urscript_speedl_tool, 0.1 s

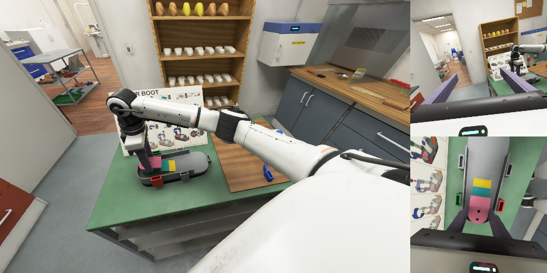R -220 436 335, 0 100 0, 25 0 -97, 57. L -490 163 -66, -6 7 100, 100 6 6, 128. Base. Head -35 42. Camera 524, 0 67 75, 100 0 0

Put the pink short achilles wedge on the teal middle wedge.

speedl(in_tool([0.000, 0.000, 0.021, 0.00, 0.00, 0.00]), a=5) # right
rq_move(161) # right
speedl(in_tool([0.000, 0.000, 0.000, 0.00, 0.00, 0.00]), a=5) # left
rq_move(0) # left
set_base([0.000, 0.000, 0.00])
set_head([0.00, 0.00])
